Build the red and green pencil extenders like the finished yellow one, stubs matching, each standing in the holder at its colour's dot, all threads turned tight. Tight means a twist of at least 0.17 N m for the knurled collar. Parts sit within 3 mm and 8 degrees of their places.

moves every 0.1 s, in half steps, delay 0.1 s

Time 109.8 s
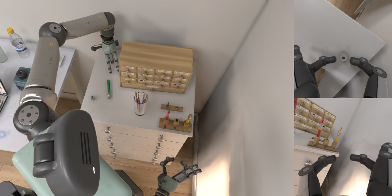C562 R546759311547492588575450456031t500475629i523599632m500524631r477601631e550734193 L460776461500600500472500596031t500525629i523397629m500477631r477400631e416675410

L499508498
L501510497
L501510497
L499508498
L499506498
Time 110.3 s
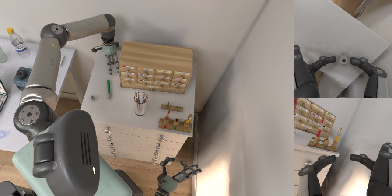C562 R546759311547492588575450456031t500475629i523599632m500524631r477601631e550734193 L461779461499600500472500596031t500525629i523397629m500477631r477400631e417677410

L499506498
L498504496
L498504496
L499504498
L499504498
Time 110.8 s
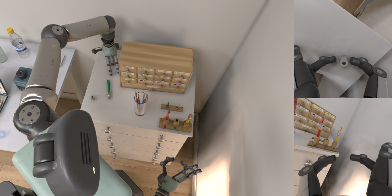C562 R546759311547492588575450456031t500475629i523599632m500524631r477601631e550734193 L460781461499600500472500596031t500525629i523397629m500477631r477400631e417678410

L499504498r500498498
L499506498
L499498498
Lr500497498
hold
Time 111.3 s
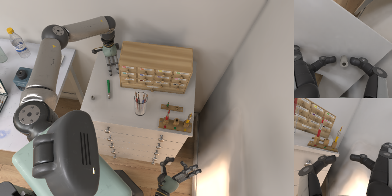C562 R546759311547492588575450456031t500475629i523599632m500524631r477601631e550734193 L461782461500600500472500596031t500525629i523397629m500476630r477400631e417678410

Lr500497497
Lr500499499
hold
L499496498t500497500m500503500
L499494498t500495500m500505500
L499492498
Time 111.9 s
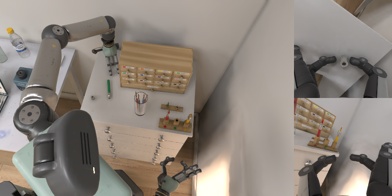C562 R546759311547492588575450456031t500475629i523599632m500524631r477601631e550734193 L461782461499600500472500596029t500524629i523397629m500478630r477397629e417678410

L499492498t500496500m500505500
L499494498m500505500
L499496498t500497500m500505500
Lt500497500m500505500
Lt500496499m500505500
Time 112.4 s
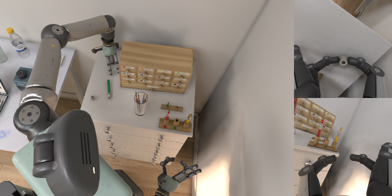C562 R546759311547492588575450456031t500475629i523599632m500524631r477601631e550734193 L460781461500600500472500596017t500519629i523397629m500485630r477397629e417677410

Lt500500499m500501499
Lt500498498i500503503m500505497r500503503
Lt500495496i500506505m500510494r500506505
Lt500493496i500506505m500511494r500506505
Lt500492497i500506505m500511495r500506505
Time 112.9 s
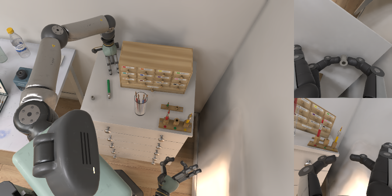C562 R546759311547492588575450456031t500475629i523599632m500524631r477601631e550734193 L460781461500600500472500596013t500518628i523401632m500487629r477401632e417677410

Li500506505m500511495r500506505
Li500506505r500506505
L499494498t500491495i500507505m500515491r500507505
L499488498t500490495m500517490
L499480498t500489494m500518489
